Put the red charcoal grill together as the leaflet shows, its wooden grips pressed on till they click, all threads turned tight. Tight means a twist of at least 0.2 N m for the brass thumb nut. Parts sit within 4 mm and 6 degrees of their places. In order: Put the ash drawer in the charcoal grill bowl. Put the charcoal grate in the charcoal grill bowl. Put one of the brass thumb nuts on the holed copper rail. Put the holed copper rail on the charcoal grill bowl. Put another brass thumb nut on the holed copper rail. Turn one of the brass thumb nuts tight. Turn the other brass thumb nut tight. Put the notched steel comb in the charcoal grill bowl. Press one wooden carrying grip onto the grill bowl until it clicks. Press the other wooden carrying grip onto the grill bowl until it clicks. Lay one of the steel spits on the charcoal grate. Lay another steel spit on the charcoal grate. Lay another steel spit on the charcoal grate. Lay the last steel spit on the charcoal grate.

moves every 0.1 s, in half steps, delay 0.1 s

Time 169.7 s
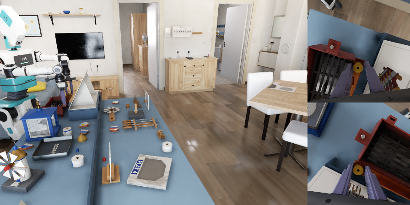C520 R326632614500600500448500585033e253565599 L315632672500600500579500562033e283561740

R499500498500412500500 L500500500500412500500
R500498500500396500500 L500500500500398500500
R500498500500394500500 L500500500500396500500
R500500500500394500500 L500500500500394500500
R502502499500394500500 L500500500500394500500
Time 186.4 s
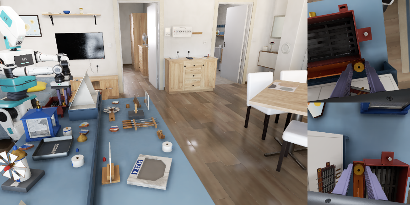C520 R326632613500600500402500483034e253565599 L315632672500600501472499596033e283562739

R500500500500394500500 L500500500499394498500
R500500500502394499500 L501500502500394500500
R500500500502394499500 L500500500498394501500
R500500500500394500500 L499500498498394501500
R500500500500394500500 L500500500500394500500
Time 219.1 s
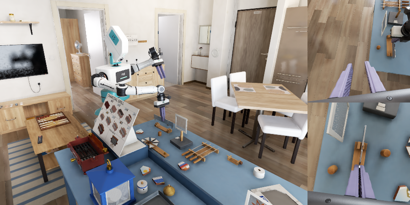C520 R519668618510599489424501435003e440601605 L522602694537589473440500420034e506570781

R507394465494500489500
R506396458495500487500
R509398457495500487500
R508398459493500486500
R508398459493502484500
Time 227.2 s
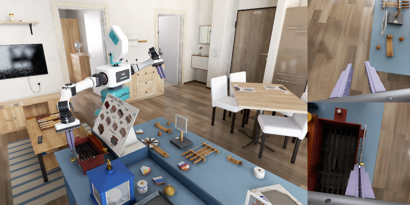C520 R379665501508599489421500439003e351596580 L522602694537589473440500420034e506570781

hold
hold
hold
R500494500
R500480502
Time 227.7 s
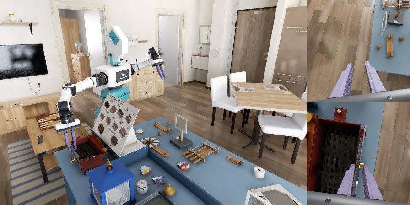C520 R379665501508599489421500439022e351596580 L522602694537589473440500420034e506570781

R500462502
R498448502
R497444504
R497454504
R498470502
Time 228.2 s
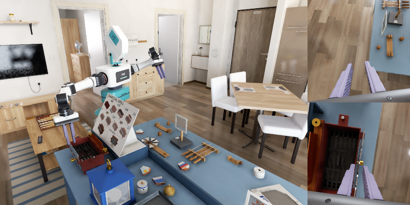C520 R378653501509599489421500439022e351594580 L522602694537589473440500420034e506570781

R500486500
hold
R500500500
hold
hold
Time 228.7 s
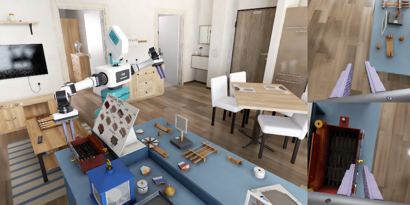C520 R378650501508599489421500439022e351594580 L522602694537589473440500420034e506570781

hold
hold
hold
hold
R521484508498498498500
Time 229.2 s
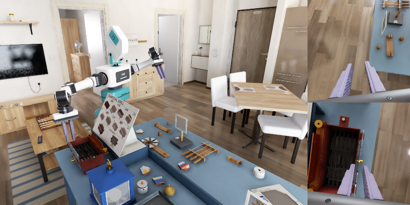C520 R378650501508599489421500439022e351594580 L522602694537589473440500420034e506570781

R546466515495498497503
R565450523493498495500
R576442527493496493500
R582438529493496493500
R584438527493496493500
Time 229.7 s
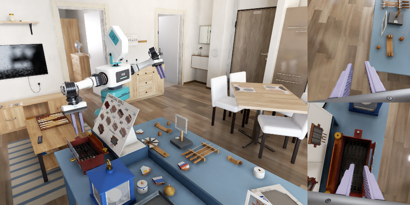C520 R396636508514598483423500437025e350593581 L522602694537589473440500420034e506570781

R584438529493496493500
R584438529493498493500
R584436529491498492503
R584436529491496492500
R582438529493496493500
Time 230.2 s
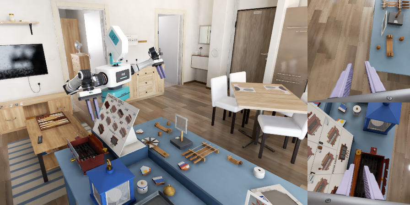C520 R417620515520595476424500435025e355591579 L522602694537589473440500420034e506570781

R582438529493496493504e538474493
R584440529493496493500
R584440531493496493500
R584446537493496493500
R586452542491496492500
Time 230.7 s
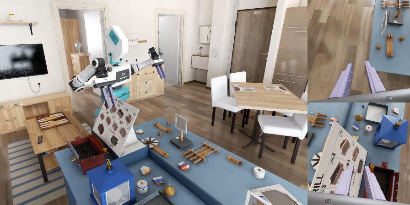C520 R442602525529591471427501432029e370583577 L522602694537589473440500420034e506570781

R586462550493496493503
R587470556495496495500
R586480562495496495500
R583488565495496495500
R578498569497496495500
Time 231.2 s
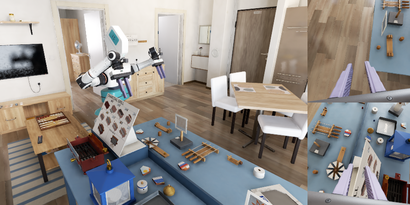C520 R464595539534588467429500429032e381579577 L522602694537589473440500420034e506570781

R577508575499496496500
R573516576499496496503
R570520577e541496508
R568522579498496498500e545492511
R568522579498496498504
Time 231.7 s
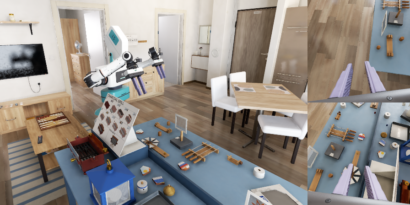C520 R486599563538586466432501427032e396577579 L522602694537589473440500420034e506570781

R568522579500496498500
R570524579501496496500
R568524579
R568522579498496498500
R568524579498496498500
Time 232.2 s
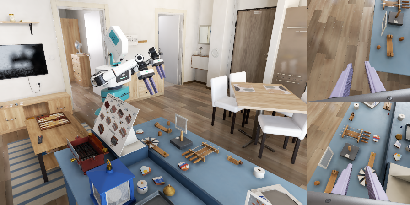C520 R505605585541585466434502425036e412577585 L522602694537589473440500420034e506570781

R568526577498496498503
R564530578499496496500
R560536579499496496504
R554546576499496496500
R549556573497496495500
